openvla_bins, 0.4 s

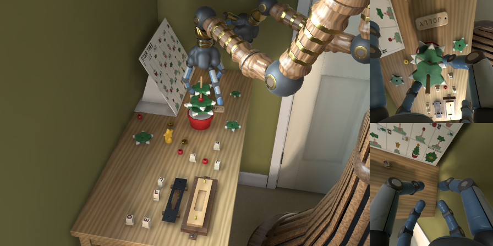R 197 -361 1820, -45 36 82, 69 -44 58, 51, tips 0 -35 179, 35 0 179, 0 35 179, -35 0 179. L 72 -144 1596, 0 80 60, 90 -26 34, 74, tips 0 47 179, 135 0 167, 0 -46 179, -135 0 167. Base. Camera 1034, 0 -80 -60

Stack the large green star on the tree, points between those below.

128 128 128 128 128 128 67 128 128 128 128 128 128 128 128 128 128 128 128 128 149 144 128 128 128 77 128 128 128 128 128 128 128 128 128 128 128 128 128 128 128
